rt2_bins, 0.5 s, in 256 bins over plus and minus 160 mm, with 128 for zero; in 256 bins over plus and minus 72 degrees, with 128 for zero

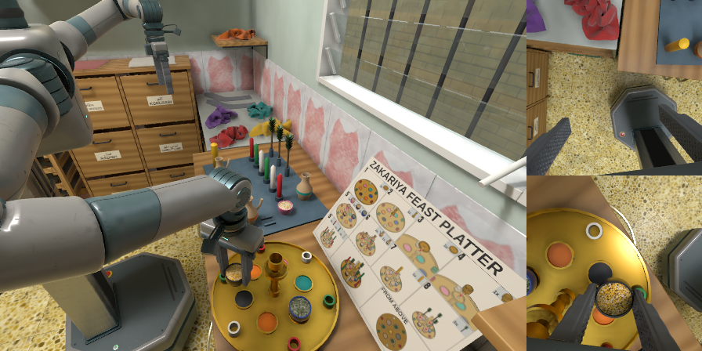R 340 -579 81, 0 1 -100, -53 85 1, 51. L 416 195 325, 0 0 -100, 0 -100 0, 128. Base. Camera 204 -938 633, 42 70 -57, 86 -51 0

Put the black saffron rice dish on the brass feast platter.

0 129 117 107 128 128 125 174 128 128 128 128 128 128 0 128 128 128
